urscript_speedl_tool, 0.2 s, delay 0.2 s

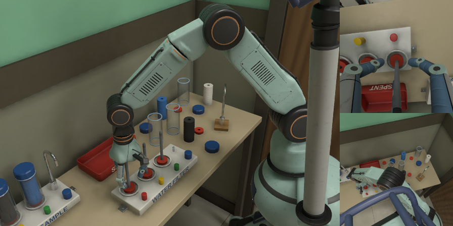R -149 712 737, 0 100 0, -96 0 -27, 59, tips 0 -37 147, 32 18 146, -32 19 147. Base. Camera 1619, -1 54 84, 100 2 0

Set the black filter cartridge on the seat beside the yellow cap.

speedl(in_tool([-0.026, -0.029, -0.223, 0.02, 0.00, 0.10]), a=5)
rq_move(137)
set_thumb([0.000, 0.000, 0.000])
set_index([0.000, 0.000, 0.000])
set_middle([0.000, 0.000, 0.000])
set_base([0.000, 0.000, 0.00])
